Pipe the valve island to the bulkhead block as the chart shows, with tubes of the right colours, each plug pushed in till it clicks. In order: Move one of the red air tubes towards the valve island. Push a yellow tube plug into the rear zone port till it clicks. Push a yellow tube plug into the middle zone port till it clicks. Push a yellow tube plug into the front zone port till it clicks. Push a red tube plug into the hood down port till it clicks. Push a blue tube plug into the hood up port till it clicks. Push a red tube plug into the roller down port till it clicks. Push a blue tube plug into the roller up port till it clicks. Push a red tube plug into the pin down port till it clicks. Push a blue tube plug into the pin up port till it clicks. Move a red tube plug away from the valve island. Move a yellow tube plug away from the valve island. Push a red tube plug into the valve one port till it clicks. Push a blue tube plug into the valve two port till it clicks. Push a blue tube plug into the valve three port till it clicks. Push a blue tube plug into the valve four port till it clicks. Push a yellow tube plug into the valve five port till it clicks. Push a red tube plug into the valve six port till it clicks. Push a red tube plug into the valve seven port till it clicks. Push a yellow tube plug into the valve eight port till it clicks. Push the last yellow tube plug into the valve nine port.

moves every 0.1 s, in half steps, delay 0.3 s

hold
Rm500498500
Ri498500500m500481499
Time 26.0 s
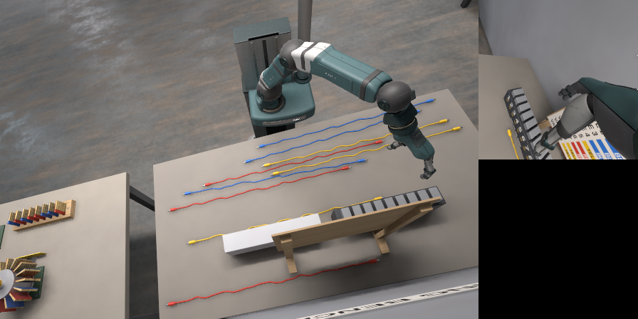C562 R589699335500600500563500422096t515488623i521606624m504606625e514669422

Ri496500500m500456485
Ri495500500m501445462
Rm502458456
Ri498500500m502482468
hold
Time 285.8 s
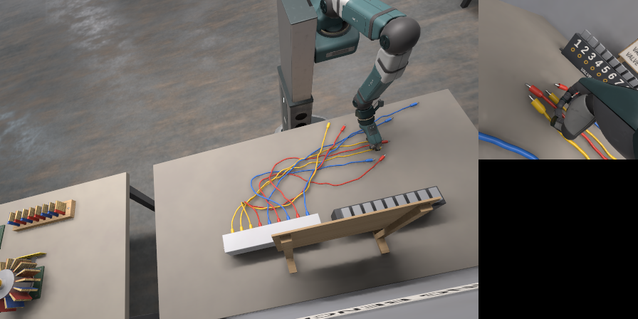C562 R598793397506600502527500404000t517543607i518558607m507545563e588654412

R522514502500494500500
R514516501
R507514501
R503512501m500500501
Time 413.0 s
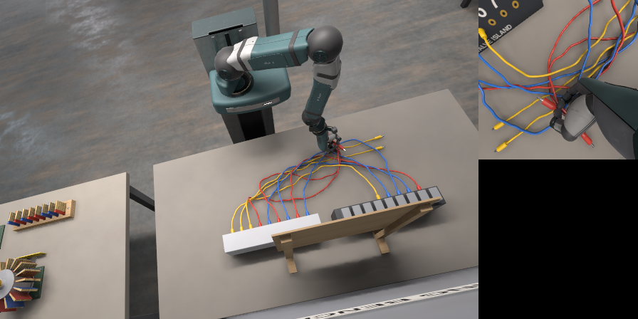C562 R561782394582555514456578456000t518541606i518557607m507545563e533644402

R531498419507530501500t502514491i503487492
R520498446504518500500t502516490i503485491
R506498478t502517489i503485490
R500500496500502500500
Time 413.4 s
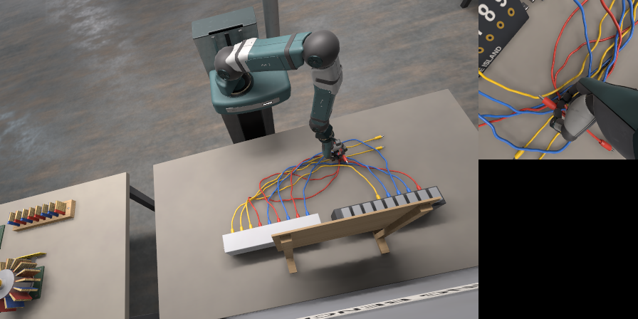C562 R565781380584554498447581475000t518541606i519556607m507545563e530642396

R499500498t502513492i502488493m500500499
Rt501509495i501491496
Rt501507496i501493497
R504500491i501493496
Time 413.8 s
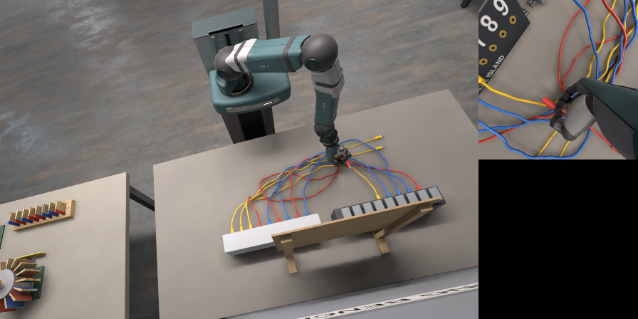C562 R567781375584554493446581479000t518542606i519556607m507545563e528642393

R523500458500508500500
R540502423502516499500
R547504403503520501500m500500501
R542506406503518501500t501510494i501491495
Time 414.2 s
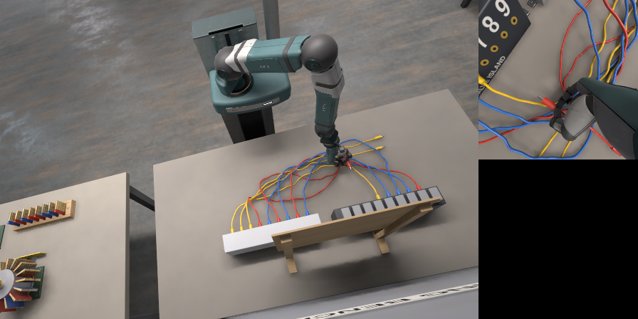C562 R568781373584554493445581479000t518541606i519556608m507545562e528642393

R529510420502514499500t501512493i501489494
R515512432500510500500t502513492i503488493
R509510445500508500500t502515490i503486491
R507506455499506498500t502516489i503485490
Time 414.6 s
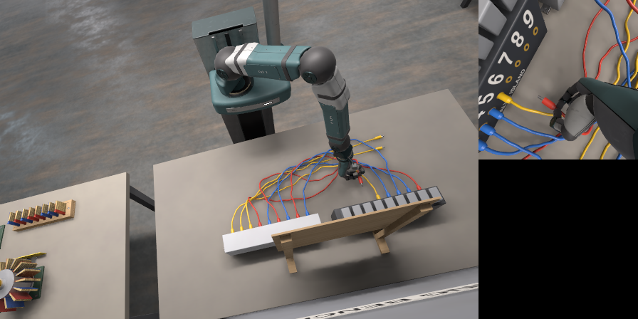C562 R577782354582555483443582489000t518541606i518556608m507545563e526647387

R504502466499504498500t503517489i504484490
R501502477500504500500t502513492i502488493m500500499
R500500488500502500500t501509495i501491496
Rt501508495i501492496
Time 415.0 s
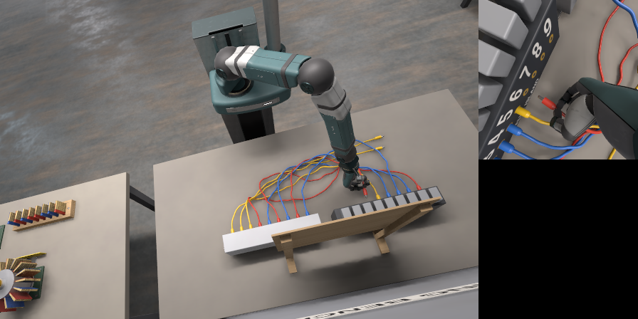C562 R580784343581554479443582491000t518542606i519556607m507545563e525652382

hold
hold
Rm500500501
R500500500
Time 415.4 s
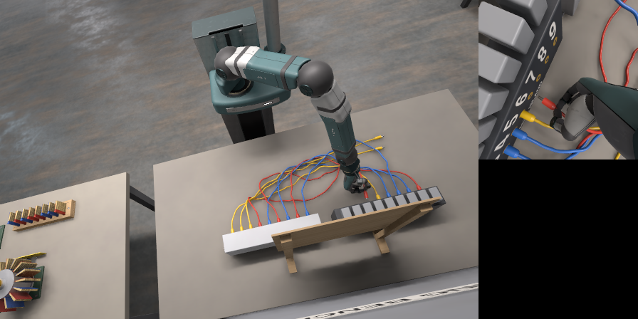C562 R580784341581554478443582492000t518541607i518556608m507545562e525653381

hold
hold
hold
hold
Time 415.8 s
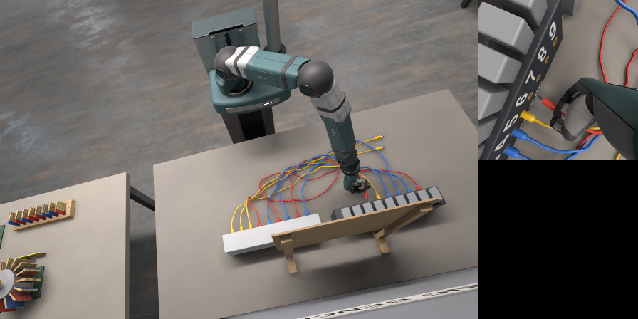C562 R580784341581554478443582492000t518541607i519556608m507545563e525653381

hold
hold
hold
hold
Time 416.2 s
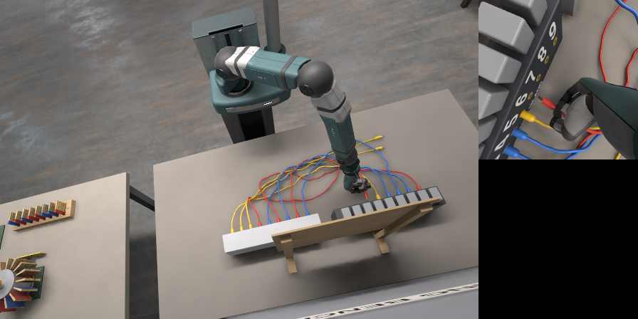C562 R580784341581554478443582492000t518541607i519556608m507545563e525653381

R499500498499498498500
R499500498497498499500
R499500498496496497500
R500500496494494497500
R498500492490492494500
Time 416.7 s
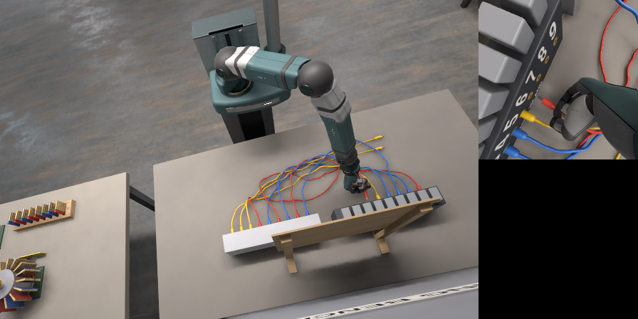C562 R580784341581554478443582492000t518541607i519556608m507545563e525653381

R500500491486490492500
R499500494487492493500
R499500494493494495500
R500500496496496497500
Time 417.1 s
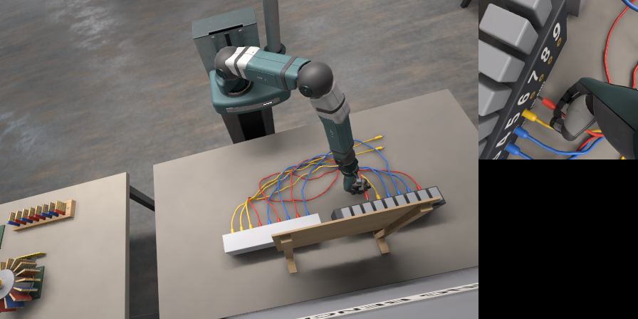C562 R580784340583551479446583485000t518541607i519556608m507545563e524653380

R499500498497498499500
R500500496
R501500493
R501500490
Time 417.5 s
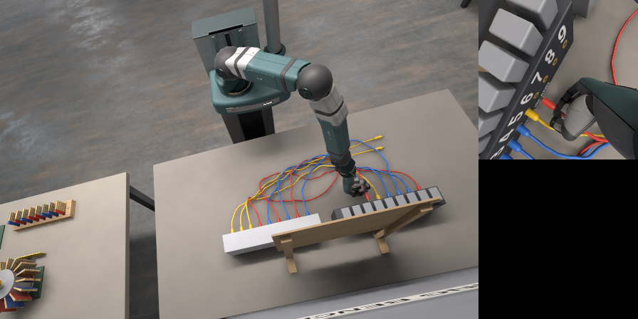C562 R580784339586546480450583477000t518541607i519556608m507545563e524654379

R501500490
R502500492
R502500492
R501498493500500500500t501510494i502491495
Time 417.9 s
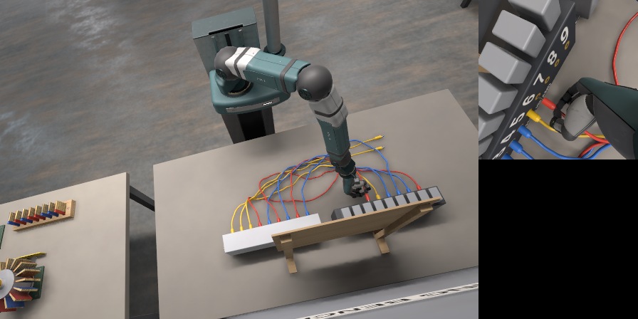C562 R580784338586546480450583477000t518541607i519556608m507545563e524655379

Rt501512492i502489493
Rt502514491i503487492
Rt502515490i503486491
Rt502517489i503485490
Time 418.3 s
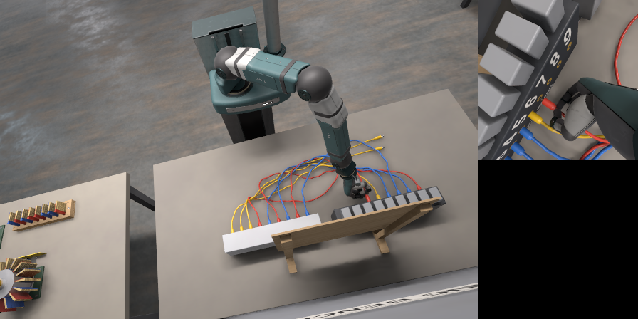C562 R580784336586546479450583477000t518541607i519556608m507545563e524655378

R503500496499500498500t503519487i504483489
R505500493499504494500i504482488
R505500488498506492500
R503498485497504495500
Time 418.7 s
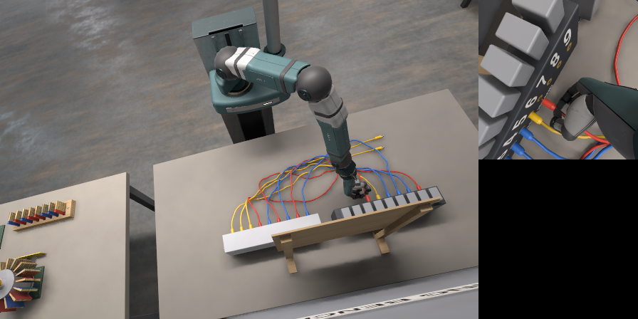C562 R580784336586546479450583477000t518542606i519556608m507545563e524655378

R504496482
R506496478
R509496475
R508496477500500500500
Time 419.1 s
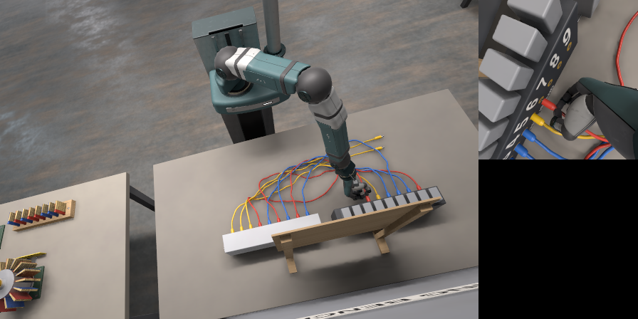C562 R580784335587543476452585477000t518542606i519556607m507545563e524656378

R509494475
R509494475
R508494477499500498500
R507496485
